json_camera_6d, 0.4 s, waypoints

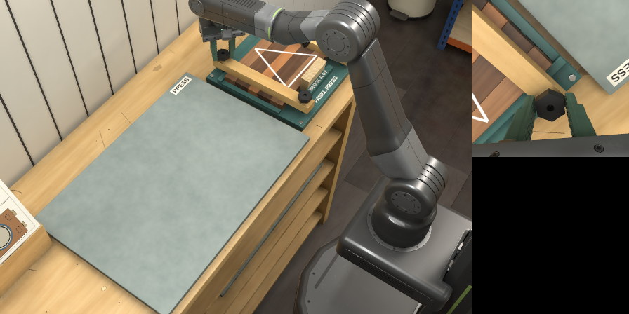R -34 -275 1547, 0 59 81, -97 20 -14, 35. Base. Camera 1175, 0 -59 -81
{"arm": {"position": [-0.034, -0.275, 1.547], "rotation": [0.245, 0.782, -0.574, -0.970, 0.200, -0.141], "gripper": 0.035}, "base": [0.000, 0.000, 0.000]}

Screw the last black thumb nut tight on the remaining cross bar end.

{"arm": {"position": [-0.035, -0.275, 1.548], "rotation": [0.180, 0.793, -0.582, -0.984, 0.145, -0.107], "gripper": 0.024}, "base": [0.000, 0.000, 0.000]}
